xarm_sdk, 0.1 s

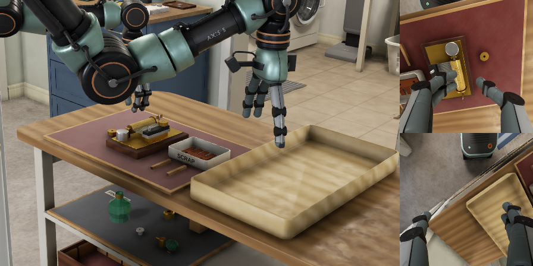R 564 -184 257, 0 1 -100, 0 100 1, 126, tips 0 -75 146, 12 74 147, -12 74 147. L 418 376 112, 0 1 -100, -33 94 1, 34, tips 0 26 145, 12 -25 147, -12 -25 146. Base. Camera 124 -1253 693, 26 89 -37, 96 -27 4
right.set_servo_cartesian([563.6, -183.6, 256.7, 179.7, -0.2, 179.7])
right.set_gripper_position(850)
right.move_thumb(0.0, -74.9, 145.6)
right.move_index(11.5, 73.7, 146.7)
right.move_middle(-11.5, 73.7, 146.7)
left.set_servo_cartesian([418.3, 376.4, 111.8, 179.7, 0.1, -160.6])
left.set_gripper_position(228)
left.move_thumb(0.0, 26.1, 145.5)
left.move_index(11.5, -24.8, 147.0)
left.move_middle(-11.5, -24.9, 146.5)
base.move(0.0, 0.0, 0.0)

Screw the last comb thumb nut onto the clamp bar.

right.set_servo_cartesian([563.5, -183.6, 256.9, 179.7, -0.2, 179.7])
left.set_servo_cartesian([399.1, 390.2, 111.8, 179.6, 0.0, -134.7])
left.set_gripper_position(227)
left.move_thumb(0.0, 25.8, 145.4)
left.move_index(11.5, -24.9, 147.0)
left.move_middle(-11.5, -25.0, 146.4)
base.move(-0.1, -0.1, 0.0)
